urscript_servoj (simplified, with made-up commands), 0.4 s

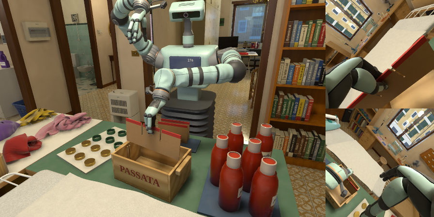R joints 137 49 -92 81 -108 97 -149, 513 -53 511, 0 0 -100, 100 0 0, 81, tips 13 -10 103, 18 89 104, 3 90 105. L joints 88 33 -72 75 73 -80 90, 640 39 205, 9 -1 -100, -100 2 -9, 0, tips 13 -32 105, 18 -43 106, 3 -46 105. Torso joints 281. Base. Camera 1214 334 534, -86 -37 -36, -38 92 -3
right: servoj([2.3945, 0.8533, -1.6073, 1.4163, -1.8799, 1.6916, -2.5993])
right: rq_move(0)
right: set_thumb([0.013, -0.010, 0.103])
right: set_index([0.018, 0.089, 0.104])
right: set_middle([0.003, 0.090, 0.105])
left: servoj([1.5300, 0.5715, -1.2606, 1.3102, 1.2744, -1.4027, 1.5652])
left: rq_move(255)
left: set_thumb([0.013, -0.032, 0.105])
left: set_index([0.018, -0.043, 0.106])
left: set_middle([0.003, -0.046, 0.105])
set_torso([0.281])
set_base([0.000, 0.000, 0.0000])

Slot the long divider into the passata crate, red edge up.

left: servoj([1.5054, 0.5609, -1.2736, 1.3077, 1.2344, -1.3849, 1.5739])
left: set_thumb([0.014, -0.037, 0.103])
left: set_index([0.017, -0.039, 0.104])
left: set_middle([0.004, -0.044, 0.104])
set_base([0.000, 0.000, 0.0002])
